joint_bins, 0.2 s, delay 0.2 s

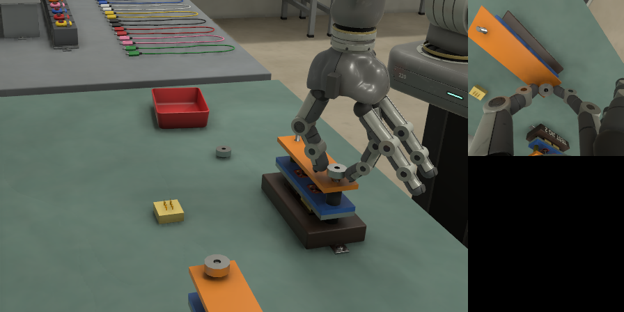R joints 3 23 25 111 -28 57 -100, 527 160 130, 0 0 -100, -41 91 0, 27, tips 0 -26 176, 30 125 156, 0 24 178, -30 125 157. Torso joints 687. Camera 1179 768 552, -54 -72 -43, -81 58 5

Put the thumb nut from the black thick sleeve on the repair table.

131 128 131 128 126 129 111 14 128 129 128 128 124 131 128 126 127 128 124 131 128
